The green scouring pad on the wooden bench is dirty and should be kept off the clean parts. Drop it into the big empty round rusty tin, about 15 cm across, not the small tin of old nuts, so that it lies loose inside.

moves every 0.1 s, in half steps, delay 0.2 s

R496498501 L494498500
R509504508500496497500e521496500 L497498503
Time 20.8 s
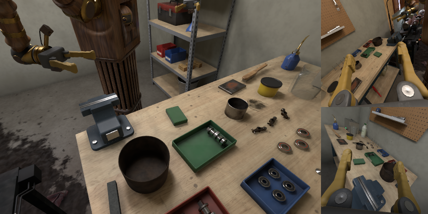C541 R436558368599507485485495401100e402485364 L530540486467506406406510533100e502493586

R531508518500492494500e533504495
R560516533502486490500e522510492
R587522546504478489500e505514493
R607528556504474486500
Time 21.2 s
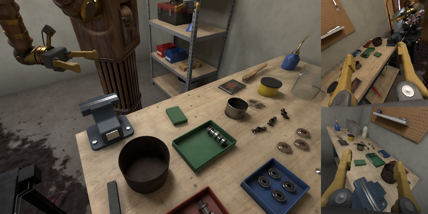C541 R438558369599506487487496401100e403486363 L530540486468507406406510533100e502493586

R617532562504470489500
R623534563505468490500
R627536562505466493500
R629540560504466499500
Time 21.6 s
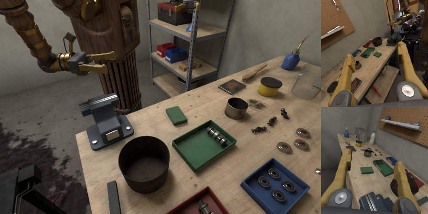C541 R455563377600499500500498400100e403490361 L530540486468507406406510533100e502493586

R628542559504466505500
R628546556502466511500
R625552553499464517500
R617554547495464525500
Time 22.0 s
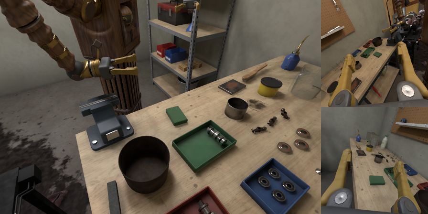C541 R476570386598497519519501402100e402499357 L530540486468507406406510533100e502493586

R601552540491464532500e487596482
R581548530487468537500e491584487
R563542514483474541500e511554491
R549542495480482544500
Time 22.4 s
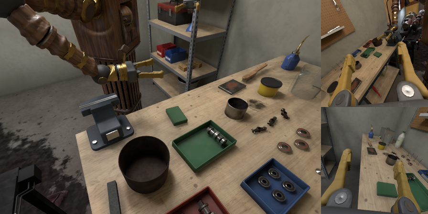C541 R495578394592509538538503407100e401511354 L530540486468507406406510533100e502493586

R537540484477488544500e548498498
R527538485475494545500e562482502
R517534486475498545500e580462507
R510534484475506545500
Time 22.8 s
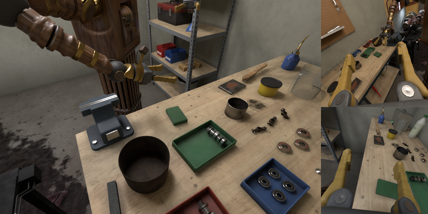C541 R505586394583533545547504412100e402515353 L531540486468507406406510533100e502493586

R504534483477514544500
R501534489482520540500
R497528487486526533500
R494522481490532525500
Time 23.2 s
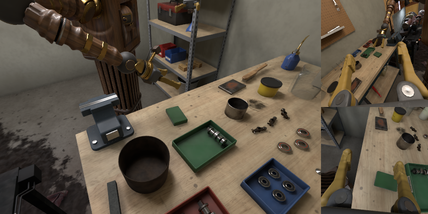C541 R509592393573556538543504410100e407514353 L531540486468507406406510533100e502493586

R496518477492540518500
R499516480493546514500
R500516482495550510500
R501514486500550506500
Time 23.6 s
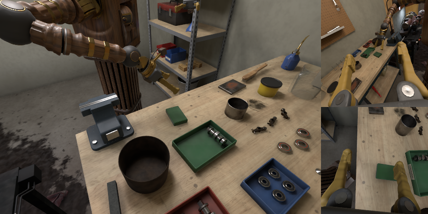C541 R508596391569568525530505405100e403525352 L530540486468507406406510533100e502493586

R502514487500552503500
R501512489500552500500
R499512490499552498500
R499512490499552496500
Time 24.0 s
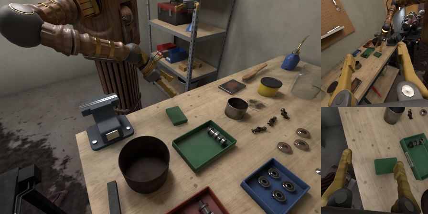C541 R509599388570571503500504400100e407527352 L530540486468507406406510533100e502493586

R499514490499552496500
R498514491499550496500
R498512491496550495500
R498512491496550495500
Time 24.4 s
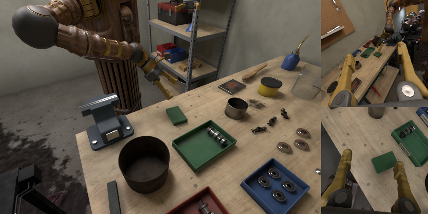C541 R509601387569570483473503404100e416528352 L530540486468507406406510533100e502493586

R498512491496550495500
R498512491496552495500
R495514491495552497500
R496514493493550495500
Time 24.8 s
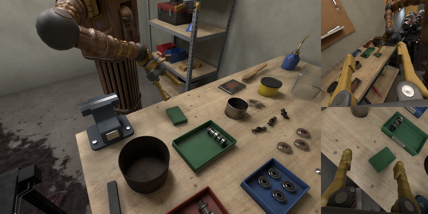C541 R510603385563568464448503415100e427530354 L530540486468507406406510533100e502493586

R496512493493550495500
R496512493492550497500
R495512494492550497500
R495512494493550498500
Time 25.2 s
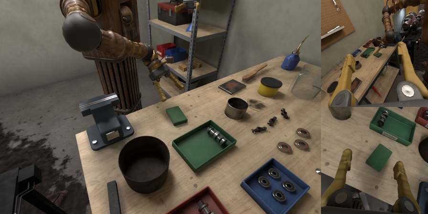C541 R510606384552566446427502432100e439533358 L530540486468507406406510533100e502493586

R493512492493550498500
R493512492492548499500
R493508495493534498500
R494504500494520500500
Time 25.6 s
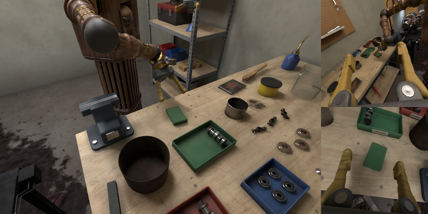C541 R510608382536563431411501454100e450536364 L530540486468507406406510533100e502493586

hold
hold
hold
hold
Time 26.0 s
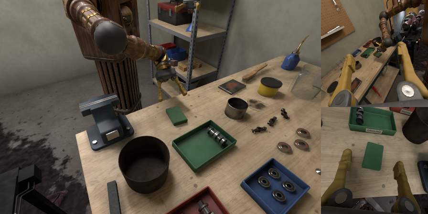C541 R509609382528561426406500465100e455539368 L530540486468507406406510533100e502493586

hold
hold
R493496501
hold
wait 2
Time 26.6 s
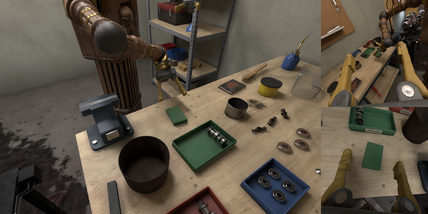C541 R509608382528561426406500465100e455539368 L530540486468507406406510533100e502493586

hold
R501510489
R504524478e502518506
R511540464
R513552457503500500500
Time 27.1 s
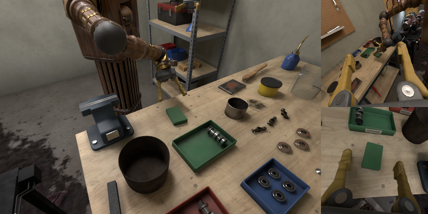C541 R509609381528561425406500465100e455539367 L530540486468507406406510533100e502493586

R515558456
R512558458
R508550467
R504540478
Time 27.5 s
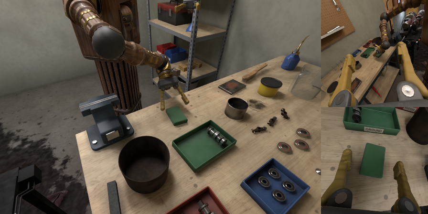C541 R512617375527561426406500465100e453542367 L530540486468507406406510533100e502493586

R501526489
hold
hold
R497500500500500500460
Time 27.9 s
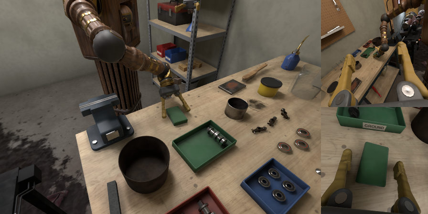C541 R513623371527561426406500465100e452545367 L530540486468507406406510533100e502493586

R497498500500500500460
R496498501500500500460
R496498501499500498460
R496498501499500498475
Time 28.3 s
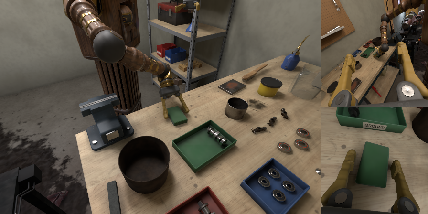C541 R513624371528562426406500465076e452545367 L530540486468507406406510533100e502493586

hold
hold
hold
R495476497
R492448491
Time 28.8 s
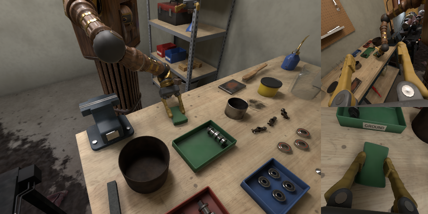C541 R513624371528561426406501465042e452545367 L530540486468507406406510533100e502493586

R485416471
R475398447
R462396422
R452404402
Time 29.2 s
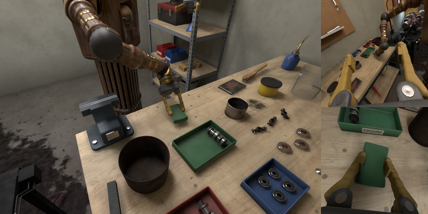C541 R512618369528561426406501465042e450541365 L531540486467507406406510533100e502493586

R446420386
R441434374500500503500
R437450366
R435460363
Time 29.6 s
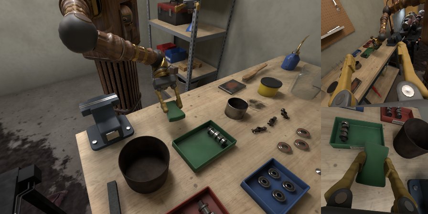C541 R506603356528561426406501465042e435532357 L530540486467507406406510533100e502493586

R433472362
R433482362
R435492363
R437502372
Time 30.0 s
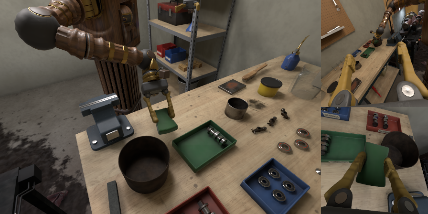C541 R497596335527562426406500465042e414529352 L530540486467507406406510533100e502493586

R445510391
R455512415
R471508445
hold
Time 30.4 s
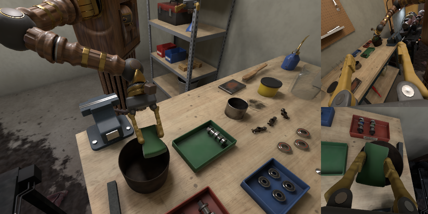C541 R488596315527562426406499465042e400529352 L530540486467507406406510533100e502493586

hold
hold
R496500501
hold
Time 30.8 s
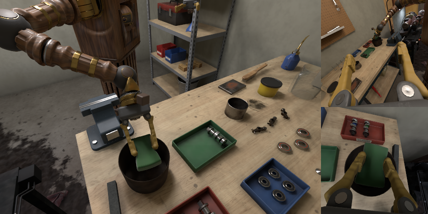C541 R485597308527562426406500465042e397530353 L530540486468507406406510533100e502493586

R496504501
R494522502
R494544502
R494558502
R494562502500500500533
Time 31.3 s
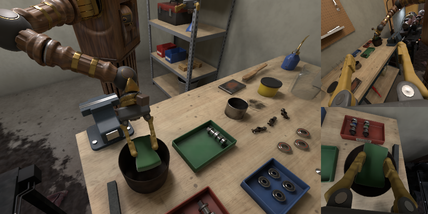C541 R484598308527562426406500465042e398530353 L530540486468507406406510533100e502493586

R494544502
R494526502
hold
R494498502
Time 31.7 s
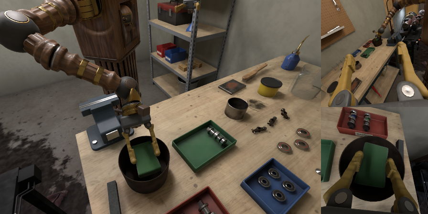C541 R484607308527561426406500465062e402530352 L531540486468507406406510533100e502493586

R494474505
R491448513499500498500
R487414527
R480392544496500498500
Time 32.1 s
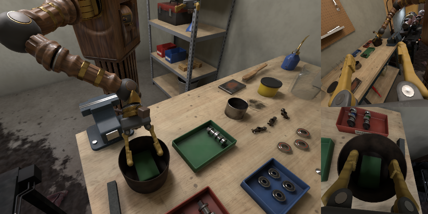C541 R484607308527561426406500465075e402531352 L531540486468507406406510533100e502493586

R472382559496500498500
R468386570496500498525
R468406567496502498500
R473428558
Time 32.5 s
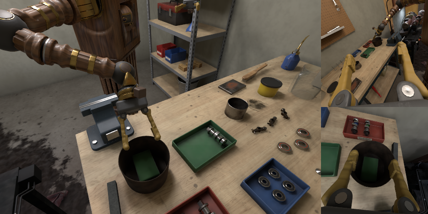C541 R482593314528560425406500465075e393530354 L530540486467507406406510533100e502493586

R480456538
hold
hold
hold
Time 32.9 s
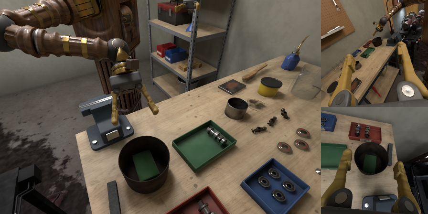C541 R479580323528559424406500466100e386531355 L530540486467507406406510533100e502493586

hold
hold
hold
R496498501
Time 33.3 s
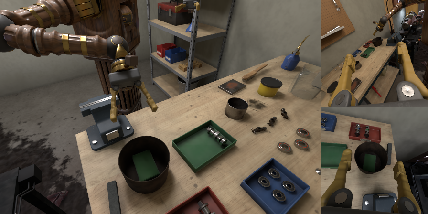C541 R478579324528559424406500466100e386531355 L530540486468507406406510533100e502493586

hold
hold
hold
hold
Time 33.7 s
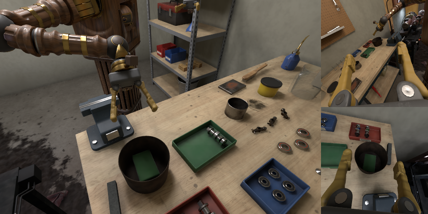C541 R478579324528559424406500466100e386531355 L530540486468507406406510533100e502493586

hold
hold
hold
hold
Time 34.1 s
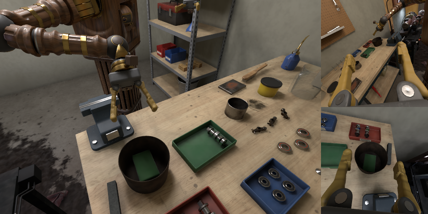C541 R478579324528559424406500466100e386531355 L530540486468507406406510533100e502493586

done
